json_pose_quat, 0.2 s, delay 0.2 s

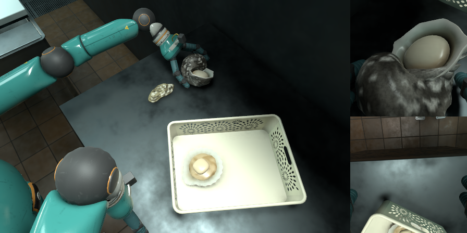R 370 -237 1043, 0 0 -100, 0 100 0, 126, tips 0 -75 146, 12 74 147, -12 74 147. L 793 9 937, 34 -75 -58, -94 -33 -12, 108, tips 0 68 146, 12 -57 146, -12 -57 146. Camera 411 -362 1563, 30 38 -88, 79 -62 0
{"right": {"position": [0.370, -0.237, 1.043], "rotation": [0.001, 0.000, 1.000, 0.001], "gripper": 0.126, "thumb": [0.000, -0.075, 0.146], "index": [0.012, 0.074, 0.147], "middle": [-0.012, 0.074, 0.147]}, "left": {"position": [0.793, 0.009, 0.937], "rotation": [0.221, 0.708, -0.535, 0.405], "gripper": 0.108, "thumb": [0.000, 0.068, 0.146], "index": [0.012, -0.057, 0.146], "middle": [-0.012, -0.057, 0.146]}}

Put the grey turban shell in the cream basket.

{"left": {"position": [0.793, 0.010, 0.935], "gripper": 0.103, "index": [0.012, -0.048, 0.147], "middle": [-0.012, -0.056, 0.146]}}
